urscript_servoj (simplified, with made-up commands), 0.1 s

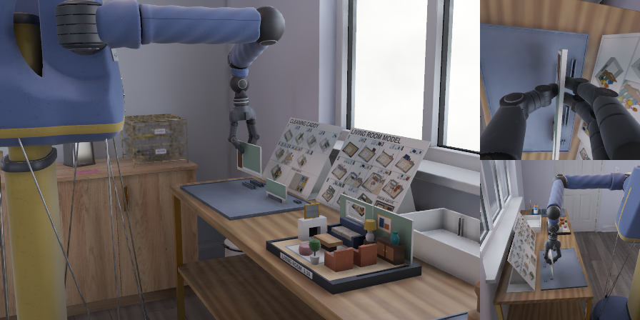R joints 91 -5 -104 92 -76 -3 172, 644 267 163, 6 1 -100, 97 24 6, 0, tips 0 -12 176, 15 10 178, -15 10 178. Torso joints 814. Base. Camera 197 -1858 508, 19 96 -18, 98 -20 -2
servoj([1.5955, -0.0816, -1.8083, 1.5982, -1.3250, -0.0442, 3.0097])
rq_move(255)
set_thumb([0.000, -0.012, 0.176])
set_index([0.015, 0.010, 0.178])
set_middle([-0.015, 0.010, 0.178])
set_torso([0.814])
set_base([0.000, 0.000, 0.0000])

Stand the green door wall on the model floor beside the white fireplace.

servoj([1.6735, -0.0174, -1.8508, 1.6911, -1.2900, 0.0314, 2.9292])
set_thumb([0.000, 0.008, 0.166])
set_index([0.015, -0.005, 0.171])
set_middle([-0.015, -0.005, 0.171])
set_torso([0.815])
set_base([0.000, 0.000, 0.0004])
